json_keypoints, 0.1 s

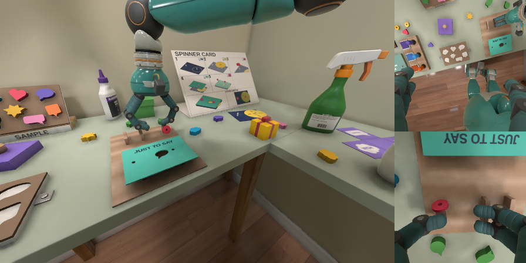R 528 24 26, -3 7 -100, -35 93 8, 34, tips 0 -26 130, 12 25 131, -12 25 131. L 369 238 423, 0 0 -100, 0 -100 0, 126, tips 0 75 145, 12 -74 147, -12 -74 147. Base. Head -13 29. Camera 184 -20 190, 86 -19 -48, -22 -98 0
{"right": {"points": [530.9, 15.1, 145.5, 537.0, -1.4, 23.8, 518.1, 48.7, 27.9], "thumb": [0.0, -25.9, 129.7], "index": [11.5, 24.6, 131.0], "middle": [-11.5, 25.1, 130.6]}, "left": {"points": [369.1, 238.3, 543.3, 369.4, 165.2, 423.3, 369.2, 311.3, 423.3], "thumb": [0.0, 75.1, 145.4], "index": [11.5, -74.1, 146.5], "middle": [-11.5, -74.1, 146.5]}, "base": [0.0, 0.0, 0.000], "head": [-0.220, 0.501]}

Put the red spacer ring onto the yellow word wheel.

{"right": {"points": [524.5, 12.2, 144.9, 530.7, -4.2, 23.2, 511.9, 45.8, 27.3], "thumb": [0.0, -26.3, 130.0], "index": [11.5, 25.0, 131.1], "middle": [-11.5, 24.4, 130.5]}, "left": {"points": [369.1, 238.4, 543.4, 369.3, 165.3, 423.4, 369.1, 311.4, 423.3]}, "base": [-0.3, 0.1, 0.000]}
